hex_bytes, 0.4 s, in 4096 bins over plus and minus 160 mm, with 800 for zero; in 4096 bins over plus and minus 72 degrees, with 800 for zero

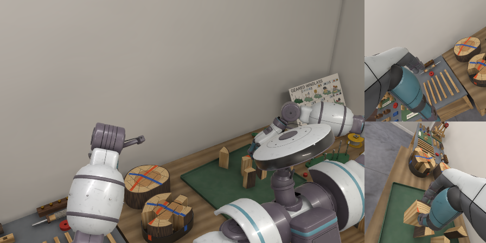R 356 1129 1537, -2 100 2, -97 -2 -25, 27, tips 22 35 153, 30 82 155, 5 82 154. L -253 852 1063, 0 100 0, 52 0 -85, 119, tips 21 14 152, 30 -130 154, 6 -130 154. Base. Camera 1368, -1 52 86, 100 1 0

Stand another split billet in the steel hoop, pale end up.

912D618197FB7EC7D2E63800800800800800800800800800800800800800800800000800800800800800800800800800800800800
